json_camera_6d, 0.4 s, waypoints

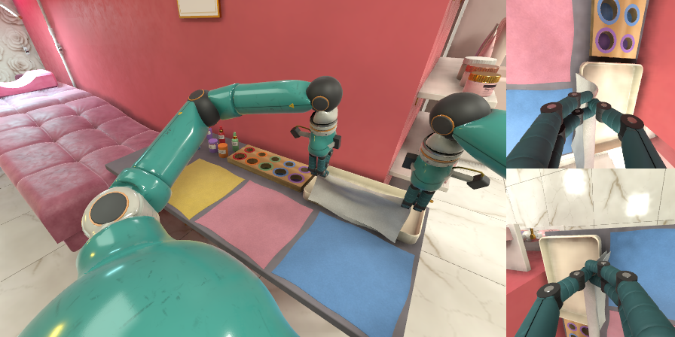R 365 75 532, 20 67 72, -58 67 -47, 0, tips 0 -6 146, 12 0 146, -12 5 147. L 191 5 647, 20 67 72, 58 -67 47, 0, tips 0 5 146, 12 -5 148, -12 1 145. Base. Camera 503, -2 -83 -55
{"right": {"position": [0.365, 0.075, 0.532], "rotation": [0.791, 0.325, -0.518, -0.579, 0.669, -0.466], "gripper": 0.000, "thumb": [0.000, -0.006, 0.146], "index": [0.012, 0.000, 0.146], "middle": [-0.012, 0.005, 0.147]}, "left": {"position": [0.191, 0.005, 0.647], "rotation": [-0.793, -0.322, 0.518, 0.577, -0.671, 0.466], "gripper": 0.000, "thumb": [0.000, 0.005, 0.146], "index": [0.012, -0.005, 0.148], "middle": [-0.012, 0.001, 0.145]}, "base": [0.000, 0.000, 0.000]}

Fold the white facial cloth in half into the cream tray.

{"right": {"position": [0.382, 0.079, 0.562], "rotation": [0.791, 0.321, -0.520, -0.580, 0.664, -0.472], "gripper": 0.000, "thumb": [0.000, 0.003, 0.142], "index": [0.012, -0.005, 0.144], "middle": [-0.012, -0.005, 0.143]}, "left": {"position": [0.209, 0.008, 0.677], "rotation": [-0.793, -0.321, 0.517, 0.579, -0.660, 0.478], "gripper": 0.000, "thumb": [0.000, -0.006, 0.140], "index": [0.012, 0.006, 0.142], "middle": [-0.012, 0.005, 0.142]}, "base": [0.000, 0.000, 0.000]}
